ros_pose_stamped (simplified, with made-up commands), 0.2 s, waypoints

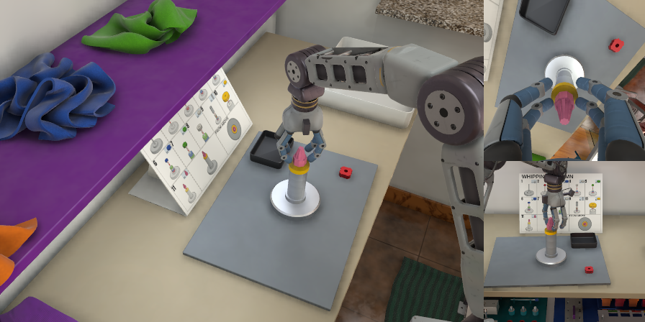R 695 -421 1020, 0 1 -100, -96 -27 0, 35, tips 19 -25 147, 18 26 147, -18 26 147, -18 -26 146. Base. Camera 669 422 1821, 14 -69 -71, -98 -19 -1
pose: {position: {x: 0.6947, y: -0.4207, z: 1.0203}, orientation: {x: -0.796, y: 0.606, z: 0.004, w: 0.003}}
gripper: {position: 0.0354}
thumb: {thumb_x: 0.0189, thumb_y: -0.0252, thumb_z: 0.1465}
index: {index_x: 0.0184, index_y: 0.0261, index_z: 0.1466}
middle: {middle_x: -0.0184, middle_y: 0.0260, middle_z: 0.1467}
ring: {ring_x: -0.0184, ring_y: -0.0265, ring_z: 0.1464}
base: {forward: 0.0000, left: 0.0000, turn_left: 0.000}

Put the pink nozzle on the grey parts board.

pose: {position: {x: 0.6950, y: -0.4197, z: 1.0203}, orientation: {x: -0.810, y: 0.586, z: 0.004, w: 0.003}}
gripper: {position: 0.0293}
thumb: {thumb_x: 0.0189, thumb_y: -0.0226, thumb_z: 0.1465}
index: {index_x: 0.0184, index_y: 0.0237, index_z: 0.1466}
middle: {middle_x: -0.0184, middle_y: 0.0239, middle_z: 0.1467}
ring: {ring_x: -0.0184, ring_y: -0.0235, ring_z: 0.1464}
base: {forward: 0.0000, left: 0.0001, turn_left: 0.000}
